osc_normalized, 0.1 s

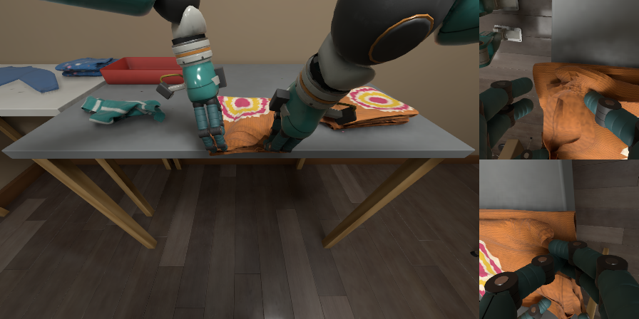R 462 -72 834, 44 17 -88, -90 8 -44, 0, tips 0 -2 144, 12 -2 145, -12 6 148. L 478 44 828, -12 -19 -97, 99 -1 -12, 50, tips 0 33 145, 12 -34 147, -12 -33 147. Base. Head 0 45. Camera 189 0 1046, 71 0 -71, 0 -100 0

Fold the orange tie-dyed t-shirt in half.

[-0.012, 0.000, 0.000, 0.000, -0.027, 0.000, 1.00, 0.000, 0.000, 0.000, 0.000, 0.000, 0.000, 0.000, 0.000, 0.000, -0.012, -0.004, 0.003, 0.000, 0.000, 0.000, 0.23, 0.000, 0.000, 0.000, 0.000, 0.000, 0.000, 0.000, 0.000, 0.000, 0.000, 0.000, 0.000, 0.000, 0.000]
